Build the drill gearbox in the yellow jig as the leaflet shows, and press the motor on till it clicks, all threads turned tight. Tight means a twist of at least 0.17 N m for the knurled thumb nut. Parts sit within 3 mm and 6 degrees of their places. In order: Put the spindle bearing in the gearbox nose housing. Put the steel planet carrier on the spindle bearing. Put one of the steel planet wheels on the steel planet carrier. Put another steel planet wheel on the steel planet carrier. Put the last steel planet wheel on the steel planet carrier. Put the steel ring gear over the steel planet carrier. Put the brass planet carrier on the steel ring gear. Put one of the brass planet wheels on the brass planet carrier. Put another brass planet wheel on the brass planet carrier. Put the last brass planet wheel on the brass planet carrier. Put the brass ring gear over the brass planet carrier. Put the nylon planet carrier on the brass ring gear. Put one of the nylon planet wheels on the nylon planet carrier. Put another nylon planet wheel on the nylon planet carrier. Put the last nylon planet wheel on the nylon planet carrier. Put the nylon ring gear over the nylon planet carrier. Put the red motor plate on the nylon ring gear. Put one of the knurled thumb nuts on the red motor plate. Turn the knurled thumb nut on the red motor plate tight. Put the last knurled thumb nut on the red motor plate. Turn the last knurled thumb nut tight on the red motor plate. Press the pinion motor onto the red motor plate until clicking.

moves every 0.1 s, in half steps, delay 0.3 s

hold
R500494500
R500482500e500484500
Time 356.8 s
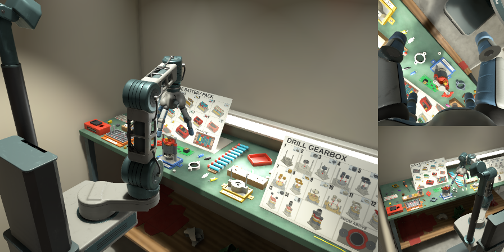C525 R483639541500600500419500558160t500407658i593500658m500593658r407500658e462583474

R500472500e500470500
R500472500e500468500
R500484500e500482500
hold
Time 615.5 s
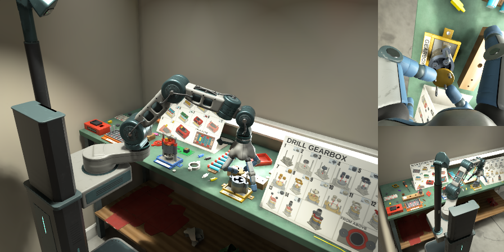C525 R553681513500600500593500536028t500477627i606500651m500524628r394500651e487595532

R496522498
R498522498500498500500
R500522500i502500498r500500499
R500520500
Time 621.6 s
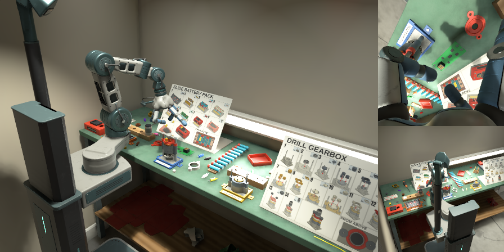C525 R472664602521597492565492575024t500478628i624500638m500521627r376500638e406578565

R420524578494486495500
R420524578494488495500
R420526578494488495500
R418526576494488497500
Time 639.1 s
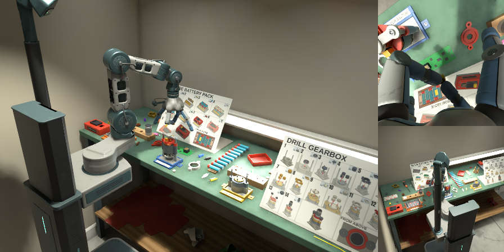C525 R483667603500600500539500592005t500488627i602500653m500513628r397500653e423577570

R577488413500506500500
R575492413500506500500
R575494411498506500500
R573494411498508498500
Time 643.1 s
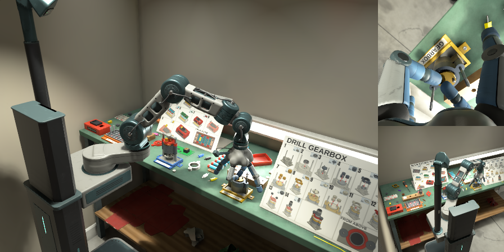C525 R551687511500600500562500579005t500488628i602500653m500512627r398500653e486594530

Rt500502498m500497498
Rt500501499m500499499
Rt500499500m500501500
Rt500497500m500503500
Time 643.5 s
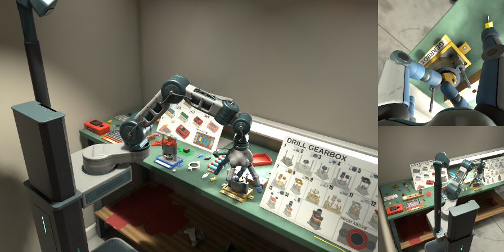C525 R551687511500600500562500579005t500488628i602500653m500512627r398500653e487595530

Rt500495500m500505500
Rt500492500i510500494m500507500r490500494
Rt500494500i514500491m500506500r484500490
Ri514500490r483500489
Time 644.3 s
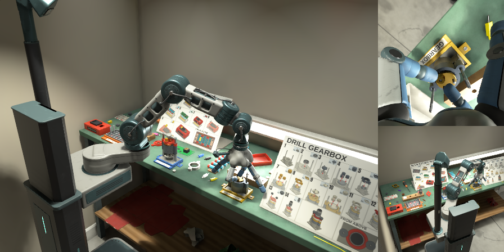C525 R551687511500600500562500579022t500479627i615500645m500520627r382500644e487595530

R500474500
R500464500r499500499
R500454500
R498450500
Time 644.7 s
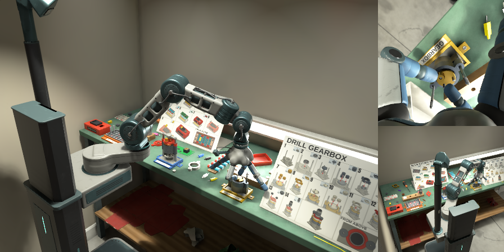C525 R551685511500600500562500579022t500479627i623500639m500521628r377500639e486594530

R498450500
R500464500
R500484500
hold
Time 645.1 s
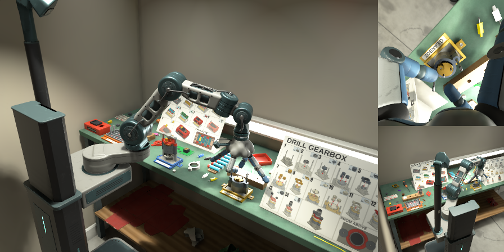C525 R550676511500600500562500579022t500479627i624500638m500521628r376500639e484592531

hold
R488494515500498500500t500499500m500501500
R477488530500496500500e477486528
R463480547500494500500
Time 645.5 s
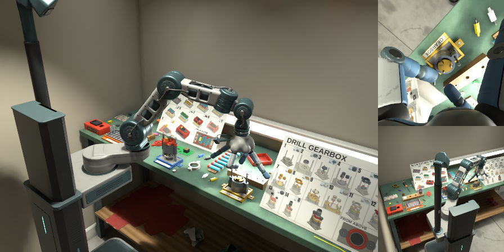C525 R550672511500600500562500579022t500479627i624500638m500521628r376500639e483591531

R452476559500494500500
R441474570500492502500
R433474582500490502500
R431476587500488502500
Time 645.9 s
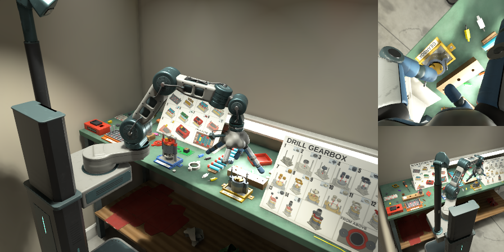C525 R546670516501600500560500580024t500478628i624500638m500521628r376500638e478588536

R429478587500490500500
R427480585500490500500
R427482587500490502500
R429486587500490502500
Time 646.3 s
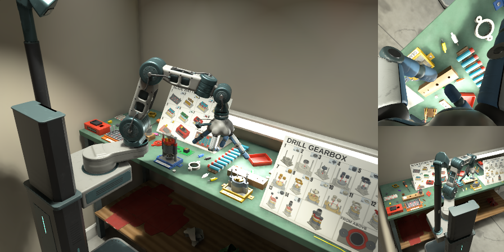C525 R531664535501600500553500585024t500478628i624500638m500521628r376500638e464581546

R431490587502490500500
R429492587502488500500
R427494587502488500500
R429496587500490500500
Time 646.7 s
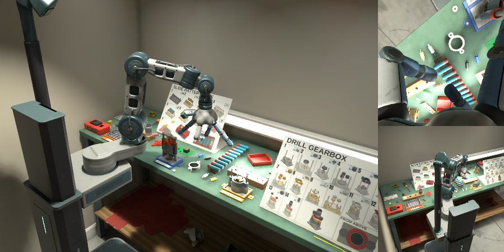C525 R516661553501600499547500588024t500478628i624500638m500521628r376500638e447578556

R429498587500490498500
R429500589502490498500
R429504589502490498500
R429506587500490500500e448502515
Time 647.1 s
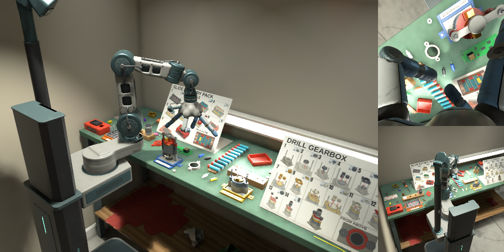C525 R501660571503600500540499591024t500478628i624500638m500521628r376500638e431577562

R429506587500490500500e452502513
R429508587502490498500e459502510
R429510587502488498500
R431512587500488498500
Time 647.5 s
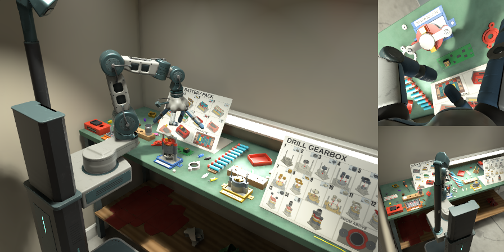C525 R486661589504600500534498594024t500478628i624500638m500521628r376500638e418578565

R431514589500490498500
R431514587502490498500
R429514587502488498500
R429516587502488496500
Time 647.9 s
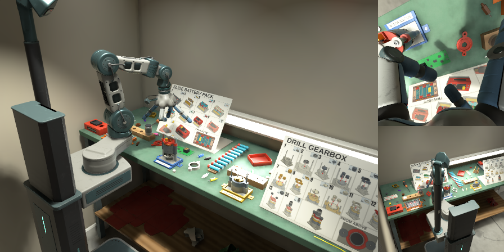C525 R471663608506600501526498597024t500478628i624500638m500521628r376500638e411578566

R431520587500488496500
R431520585500488498500
R431520585500488498500
R429522585502488498500
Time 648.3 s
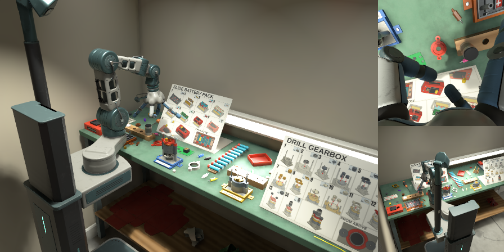C525 R458666624508600502519497598024t500478628i624500638m500521628r376500638e409577571

R427524585502486498500
R429524583500486498500
R429526583500486498500
R427528583500484498500
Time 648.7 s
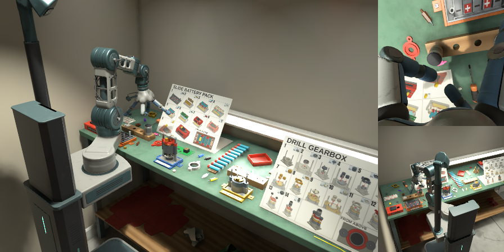C525 R441671644510599502510497599024t500478628i624500638m500521628r376500638e408578581

R425528581500484498500
R426530579500484498500
R426532579500484500500
R426534577500482500500
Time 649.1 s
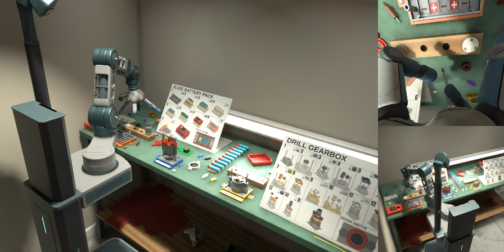C525 R426677662511599502499498600024t500478628i624500638m500521628r376500638e405580595

R424534575500482500500
R425534569500482500500
R429534563500482500500
R440532554500484500500
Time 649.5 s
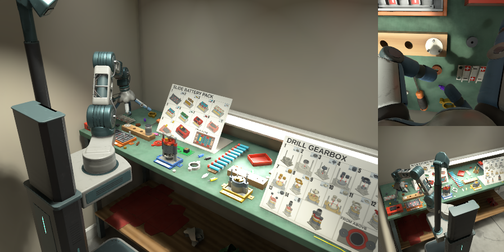C525 R410683678512599502487499599024t500478628i624500638m500521628r376500638e399587610

R451528543500486500500
R463520532502490500500
R472514521502492500500
R485506511
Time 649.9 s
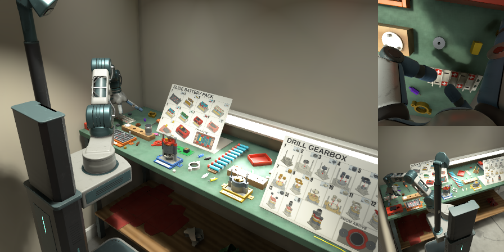C525 R397690690512599502477501597024t500478628i624500638m500521628r376500638e392597622

hold
hold
hold
hold
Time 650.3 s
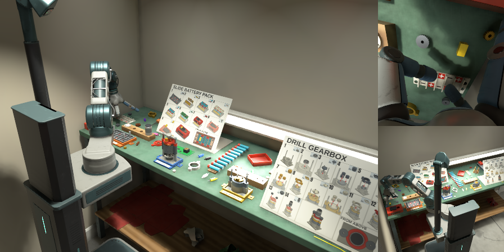C525 R390693695512599503471500596024t500478628i624500638m500521628r376500638e388602626

R502504500
R502508498
R502516498
R502520498
R500522500
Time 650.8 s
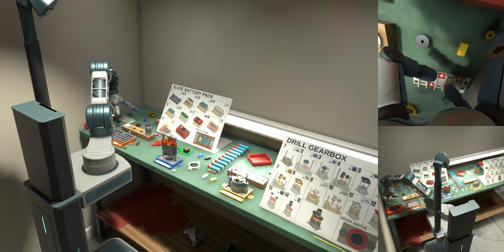C525 R391693695512599504471500596024t500478628i624500638m500521628r376500638e389602626

R500518500
R500514500
R502510500
R506506505
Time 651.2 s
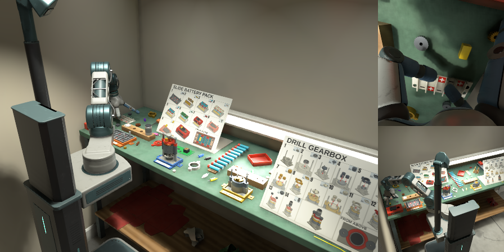C525 R391697694512599503471500596024t500478628i624500638m500521628r376500638e389603627

R509502509
R515500514
R518498516
R520498518
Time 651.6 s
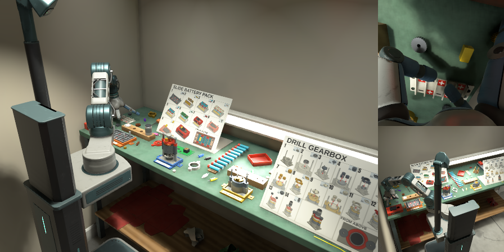C525 R391700695512599504471500596024t500478628i624500638m500521628r376500638e389604628

R520500520
R520500520
R520500518
R520500518
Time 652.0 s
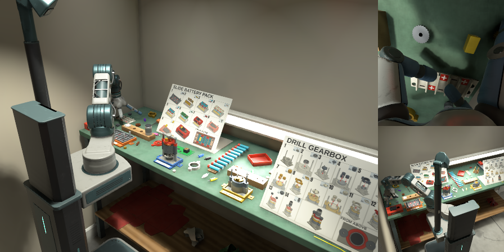C525 R395699698512599503471500596024t500478628i624500638m500521628r376500638e391607630

R520500520
R520500520500500500500
R518500518
R511500509
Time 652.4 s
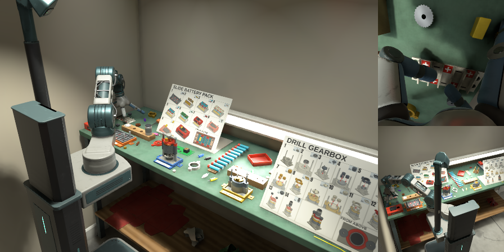C525 R399699702512599503471500596024t500478628i624500638m500521628r376500638e393611632

hold
R496494498
R494488495
R494484495
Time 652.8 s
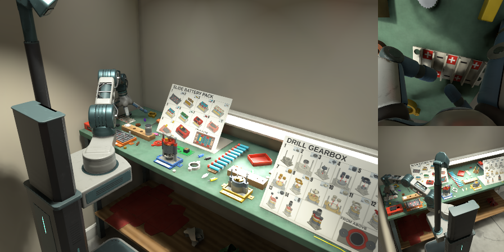C525 R402699706512599503471500596024t500478628i624500638m500521628r376500638e395615635

R496482496
R496474496
R496468496
R498476498
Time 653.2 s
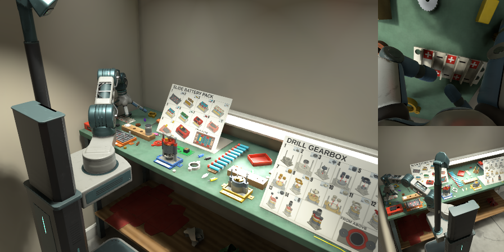C525 R402697705512599504471500596024t500478628i624500638m500521628r376500638e395613634

hold
hold
R501498490500512500500
R500494478502524500500
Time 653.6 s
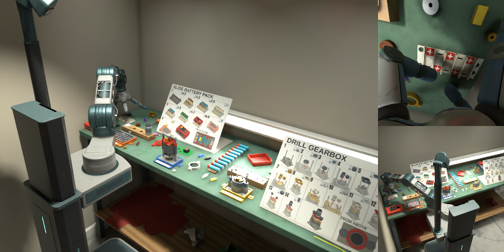C525 R401692704512599504471500596024t500478628i624500638m500521628r376500638e394611632

R497494470500536502500e490476483
R494496463498546502500
R492500461496554500500
R490504461496558500500
